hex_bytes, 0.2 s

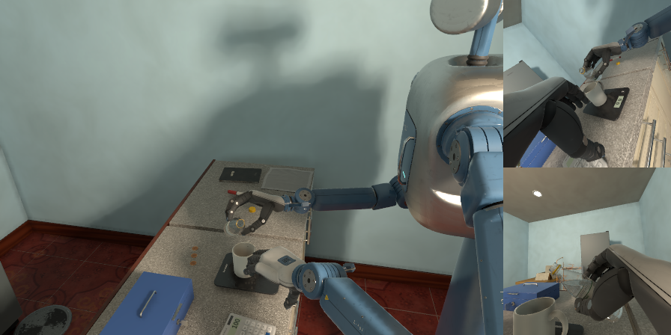R -70 764 1064, -68 45 -57, -69 -66 31, 51, tips 22 30 176, 29 102 178, 5 103 177, -18 101 172, -39 103 155. L 47 777 776, -20 94 29, 53 35 -77, 107, tips 21 -2 177, 30 -131 178, 6 -131 178, -18 -132 173, -39 -134 152. Camera 903, -1 45 89, 100 3 0

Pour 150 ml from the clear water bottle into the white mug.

7FC8037F98067F77F8BC58008008008008008008008008008008008008008008008037F980380080080036E800800800800800800800800800800800800800800800
